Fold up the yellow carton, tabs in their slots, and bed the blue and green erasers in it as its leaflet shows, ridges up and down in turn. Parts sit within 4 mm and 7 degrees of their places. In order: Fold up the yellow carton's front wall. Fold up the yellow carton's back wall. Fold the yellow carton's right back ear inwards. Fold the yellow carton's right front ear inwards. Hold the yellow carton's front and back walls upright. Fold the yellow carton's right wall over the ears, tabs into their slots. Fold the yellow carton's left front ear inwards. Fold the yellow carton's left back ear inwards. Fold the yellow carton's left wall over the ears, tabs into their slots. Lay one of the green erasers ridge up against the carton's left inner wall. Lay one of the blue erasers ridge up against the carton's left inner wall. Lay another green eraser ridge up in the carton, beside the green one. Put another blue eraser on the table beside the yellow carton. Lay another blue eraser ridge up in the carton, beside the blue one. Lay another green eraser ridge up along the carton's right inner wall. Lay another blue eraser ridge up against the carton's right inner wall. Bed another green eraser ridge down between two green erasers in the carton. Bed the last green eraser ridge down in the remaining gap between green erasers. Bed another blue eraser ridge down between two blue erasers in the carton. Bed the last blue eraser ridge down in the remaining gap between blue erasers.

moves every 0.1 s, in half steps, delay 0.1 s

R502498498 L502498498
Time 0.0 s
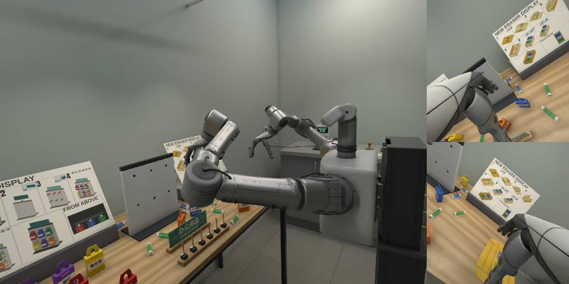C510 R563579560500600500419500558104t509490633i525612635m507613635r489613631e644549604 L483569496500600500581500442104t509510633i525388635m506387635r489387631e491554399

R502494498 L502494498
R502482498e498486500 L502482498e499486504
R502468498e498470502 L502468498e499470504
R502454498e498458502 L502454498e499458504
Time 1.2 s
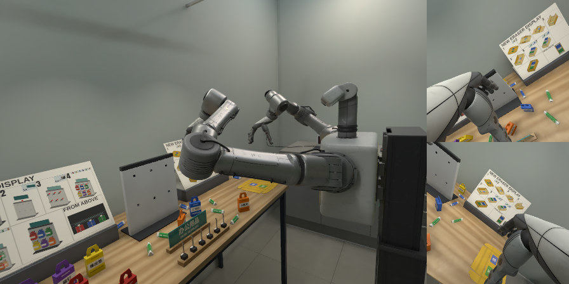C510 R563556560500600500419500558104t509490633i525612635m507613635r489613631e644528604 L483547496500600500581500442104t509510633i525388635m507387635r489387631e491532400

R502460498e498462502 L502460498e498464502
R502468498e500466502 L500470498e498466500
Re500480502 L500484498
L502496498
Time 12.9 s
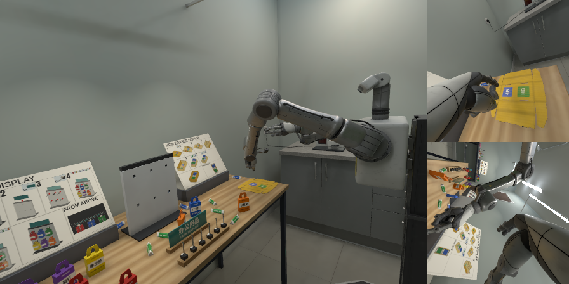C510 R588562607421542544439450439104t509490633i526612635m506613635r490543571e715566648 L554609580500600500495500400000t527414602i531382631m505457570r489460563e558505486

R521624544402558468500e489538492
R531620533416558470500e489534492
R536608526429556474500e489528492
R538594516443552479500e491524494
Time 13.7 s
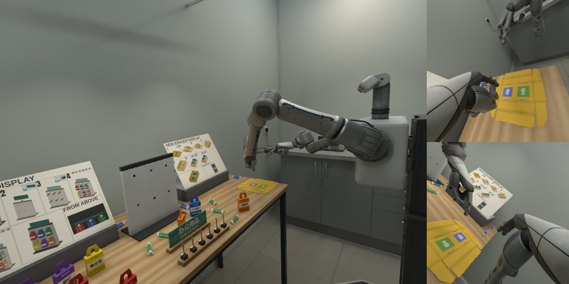C510 R601602616467593517416462539104t509490633i526612635m506613635r490543571e714577645 L554609580500600500495500400000t527414602i531382631m505457570r489460563e558505486

R512516500493512495500e494502499
hold
hold
hold
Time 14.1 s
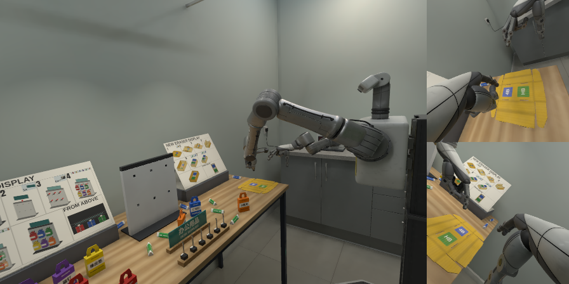C510 R603605616470594516417466544104t509490633i526612635m506613635r490543571e713577645 L554609580500600500495500400000t527414602i531382631m505457570r489460563e558505486

hold
hold
R503496496
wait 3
R505508495t501504501i500497501m500497500 L502532498
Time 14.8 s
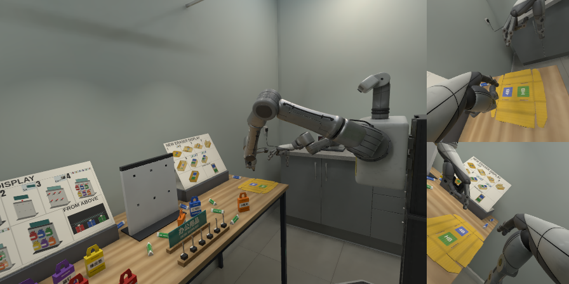C510 R603605616470594516417466544104t509490633i526612635m506613635r490543571e713577645 L554609580500600500495500400000t527414602i531382631m505457570r489460563e558505486

R507518493t501508501i500494501m500494500 L500566498
R508524491t502510500i500491500m500491500 L500588500498500500500
R507522493t502510500i500490500m500490500 L500586500
R509524491t502510500i500491499m500490500 L502576500
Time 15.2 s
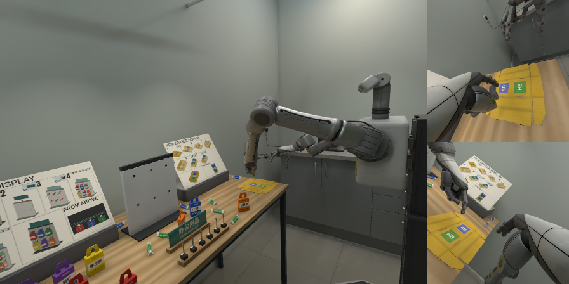C510 R604608615470594516417466544088t510500634i526603636m506605635r490543571e715580644 L554623580501600499495499400000t527414602i531382631m505457570r489460563e554518488

R509524491t502510500i500491500m500490500 L501562496
R509522491t502510500i500490500m500489500 L501542496
R509522491t502510500i500490500m500489500 L501526496
R509524491t502510500i500489500m500489500 L502516498
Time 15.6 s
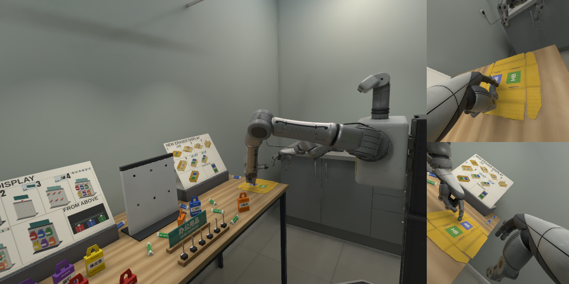C510 R606613614470594516417466544063t512512634i526591636m506591635r490543571e716584643 L553635580501600499495499400000t527414602i531382631m505457570r489460563e551528488

R507524493t501509500i500489500m500489500 L502514498
R507524493t500506499i500496499m500496499r500500499 L500510498
R507524493t500498500i500499500m501500500r499500500e505510497 L506510501
R507524495t500499500i500499500m500498500 L529508519498500502500
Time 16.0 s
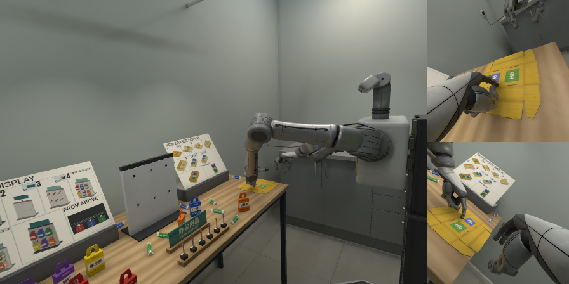C510 R607618612470594516417466544042t514522634i526580635m506581635r490543571e718588642 L553636580500600501495501400000t527414602i531381631m505457570r489460563e550531487

R509524495t500501500i500499500m500499500 L557508536
R509524493t501516497i499492498m500493498r500500498 L574506546
R509524493t500500501i500499500m500499500r501500500 L576506547i501503501e531492574
R509524493t500500501 L576506547e536492579
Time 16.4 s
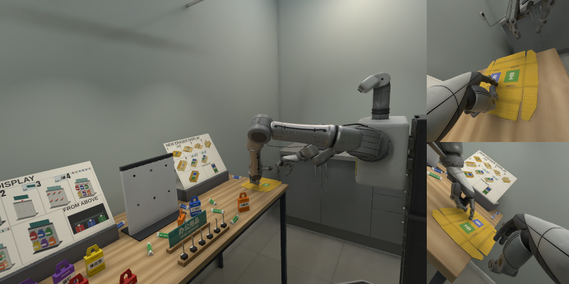C510 R609624611470594516417466544032t515528633i525576634m507577634r489543570e720591640 L564636588500600501495501400000t527414602i530379630m505457570r489460563e553531496

R509522493t499494501r500500501 L570506542i502504501
L548506526
Rt500499500 L523506508i502504502
Li502504502
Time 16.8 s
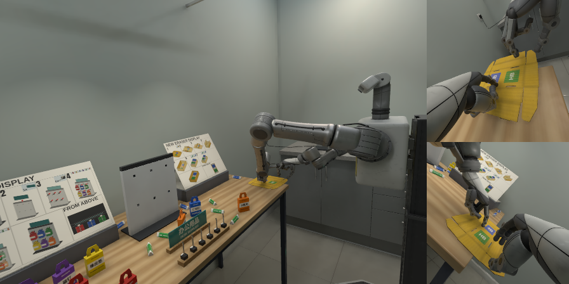C510 R610627611470594516417466544040t514523634i526579635m507579635r489543571e721593639 L574636595500600501495501400000t527414602i530380630m505457570r489460563e557530504

Li502504502
R501500496 Li503505502
R499504484506504511500
R495508469513508522500
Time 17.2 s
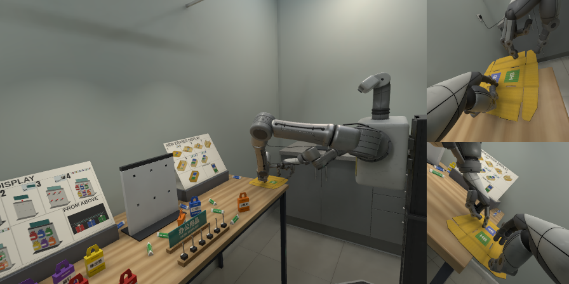C510 R610627610469594517417465544039t514523634i526579635m507579635r489543571e721595638 L574636595500600502495502400000t527414602i531380631m505457570r489460563e557530504

R495518467514508525500 L505508497i502505502
R496528473513506518500e499554467 L505510497
R499538484508504511500e502534478
R497536495e502520486 Li503505501
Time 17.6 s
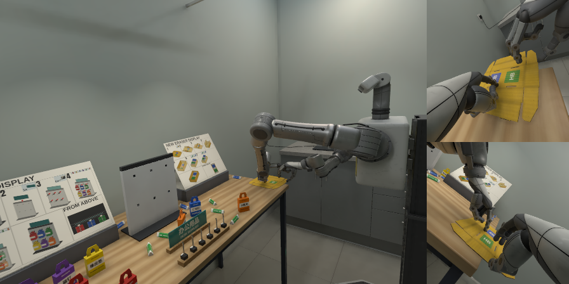C510 R609632605457586526426450544040t514523634i526579635m507579635r489543571e721606631 L575636596500600502496502400000t527414602i531381631m505457570r489460563e557531504

R486524512
R476506522498500498500
R481492519497500495500
R489484506493500491500
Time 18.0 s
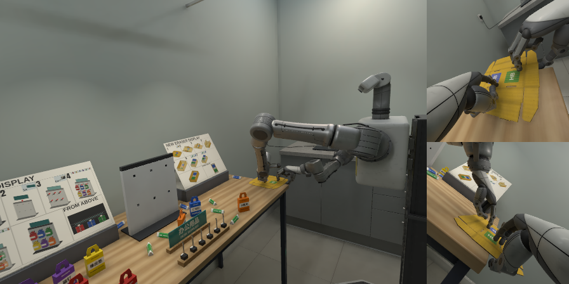C510 R605636607457586526426450545040t514522634i526579635m507579635r489543571e719606632 L574636596500600502496502400000t527414602i531381631m505457570r489460563e557531504

R488474500492500487500 Li502506502
R482470499490500484500
R476470498492498487500t501504500
R478474500493500491500
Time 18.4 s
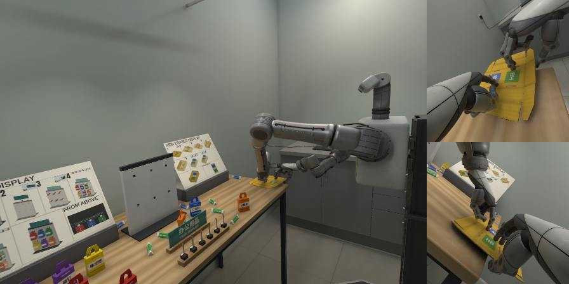C510 R603632608465591521422459548042t514520634i526579635m507579635r489543571e713602634 L574636596500600502496502400000t527414602i531381630m505457570r489460563e557531504

R481478505497500495500
R484482512t501505499e480480511
R484488514 Li502507503
R483494516t501506499
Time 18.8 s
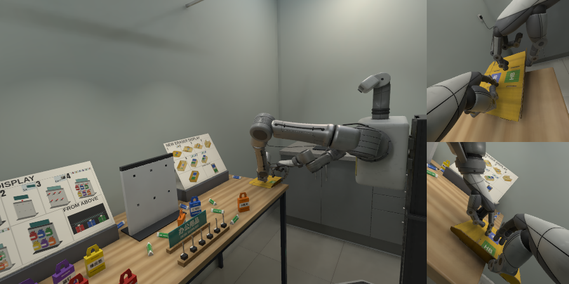C510 R599628609468593519421463548041t514521634i526579635m507579635r489543571e709598636 L574636596500600502496502400000t527414602i531381630m505457570r489460563e557531504

R481498517
R481502515
R484506514
R488510512
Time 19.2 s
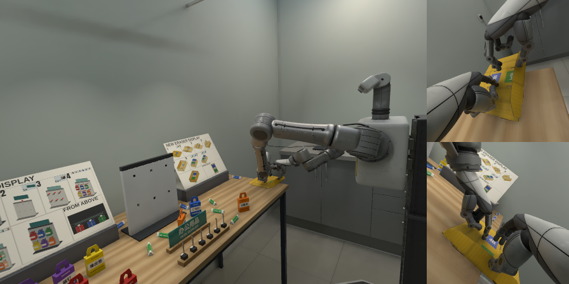C510 R595628612468593519421463548039t514523634i526579635m507579635r489543571e707597637 L574636596500600502496502400000t527414602i531381631m505457570r489460563e557531504

R491510509
R493512507
R495512507
R497510506t501506500
